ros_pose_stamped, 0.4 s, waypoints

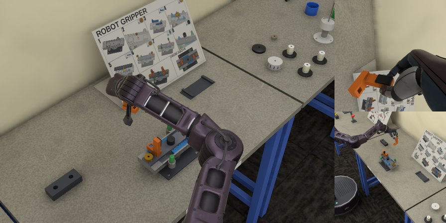R 580 -503 216, 19 -65 -74, 96 28 0, 7, tips 13 26 105, 13 54 105, 6 38 52, -8 34 48, -18 35 43. Base. Camera -135 96 1046, 48 -53 -70, -74 -68 0
pose: {position: {x: 0.5802, y: -0.5030, z: 0.2163}, orientation: {x: 0.560, y: 0.746, z: -0.215, w: 0.290}}
gripper: {position: 0.0069}
thumb: {thumb_x: 0.0128, thumb_y: 0.0265, thumb_z: 0.1046}
index: {index_x: 0.0126, index_y: 0.0540, index_z: 0.1055}
middle: {middle_x: 0.0055, middle_y: 0.0381, middle_z: 0.0524}
ring: {ring_x: -0.0082, ring_y: 0.0343, ring_z: 0.0477}
little: {little_x: -0.0182, little_y: 0.0347, little_z: 0.0434}
base: {forward: 0.0000, left: 0.0000, turn_left: 0.000}

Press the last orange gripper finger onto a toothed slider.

pose: {position: {x: 0.4977, y: -0.5696, z: 0.2164}, orientation: {x: 0.629, y: 0.689, z: -0.242, w: 0.266}}
gripper: {position: 0.0000}
thumb: {thumb_x: 0.0137, thumb_y: 0.0400, thumb_z: 0.1008}
index: {index_x: 0.0146, index_y: 0.0409, index_z: 0.1015}
middle: {middle_x: 0.0055, middle_y: 0.0381, middle_z: 0.0523}
ring: {ring_x: -0.0082, ring_y: 0.0344, ring_z: 0.0475}
little: {little_x: -0.0180, little_y: 0.0347, little_z: 0.0433}
base: {forward: -0.0001, left: -0.0001, turn_left: 0.000}
